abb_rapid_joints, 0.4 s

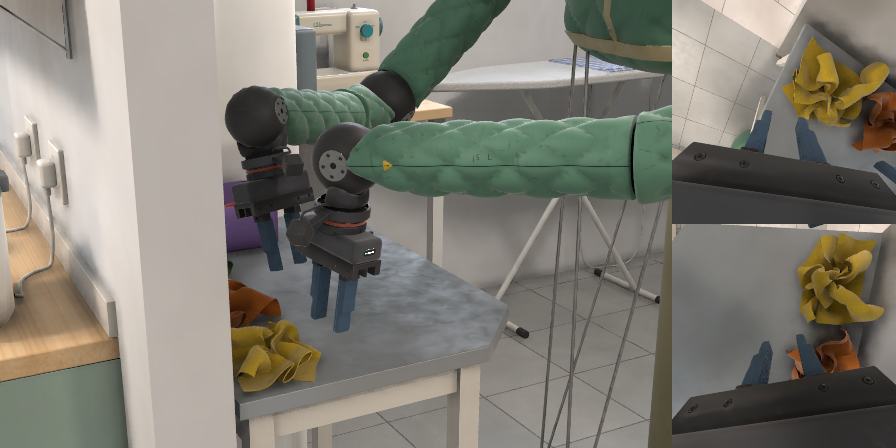R joints 40 7 -54 82 50 -94 -64, 737 153 101, -13 24 -96, 88 47 0, 35. L joints 35 52 -55 101 56 -78 66, 723 335 83, 10 -7 -99, 42 -90 10, 35. Torso joints 892. Base. Camera 1019 1442 560, -25 -92 -30, -96 27 -2
T_ROB_R: MoveAbsJ [40.1,7.2,-54.1,82.0,50.4,-93.8,-63.6], vmax, fine, tool0;
T_ROB_R: g_MoveTo 35.0;
T_ROB_L: MoveAbsJ [35.4,51.5,-55.0,101.4,56.0,-77.8,66.3], vmax, fine, tool0;
T_ROB_L: g_MoveTo 34.6;
Set_torso [891.5];
Set_base [0.0,0.0,0.0];

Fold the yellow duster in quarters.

T_ROB_L: MoveAbsJ [35.5,50.9,-55.5,100.5,55.7,-78.1,65.5], vmax, fine, tool0;
